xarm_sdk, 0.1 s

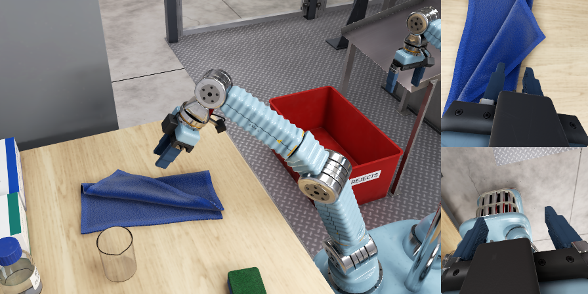R 425 -202 920, 0 0 -100, 0 -100 0, 94. L 271 661 1001, 17 53 -83, 98 -18 8, 31. Camera -541 855 1719, 71 -30 -64, -38 -93 1
right.set_servo_cartesian([424.7, -202.2, 919.8, 180.0, 0.1, 0.0])
right.set_gripper_position(850)
left.set_servo_cartesian([271.5, 661.0, 1001.3, 174.7, -33.3, 82.2])
left.set_gripper_position(284)

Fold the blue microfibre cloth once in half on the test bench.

right.set_servo_cartesian([424.6, -202.2, 919.9, 180.0, 0.1, 0.0])
left.set_servo_cartesian([320.5, 690.8, 995.0, 180.2, -37.5, 74.0])
left.set_gripper_position(312)
